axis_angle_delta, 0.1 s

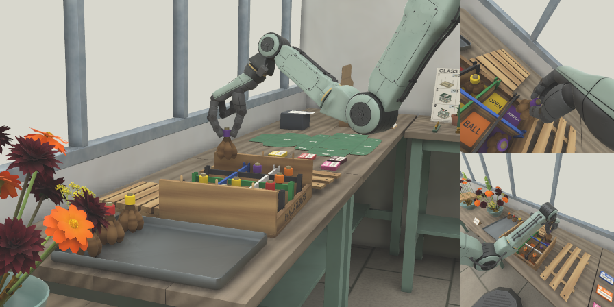R 498 -433 181, 0 1 -100, 91 -41 0, 15, tips 19 39 149, 31 73 150, 8 73 150, -13 52 68. Base. Camera 776 1284 467, -16 -97 -20, -99 16 1

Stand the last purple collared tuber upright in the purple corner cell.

position: 0.0 0.0 0.0; rotation: -0.45 -0.16 0.88 0.6; gripper: 0.0; thumb: 0.1 1.1 -0.3; index: -0.1 -0.5 -0.1; middle: 0.0 -0.5 -0.2; ring: 0.0 0.0 0.0
base: 0.0 0.0 0.0
